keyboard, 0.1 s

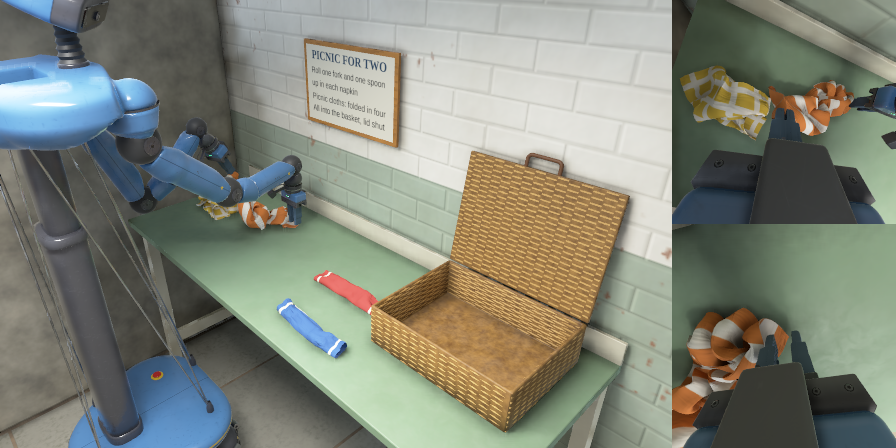R -183 919 1775, -1 100 0, 66 0 -75, 22. L -432 751 1885, 37 87 33, 77 -9 -63, 2. Base. Camera 1772, -1 47 88, 100 3 0

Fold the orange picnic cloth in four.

R> a2 f3 w1 x1 L> z2
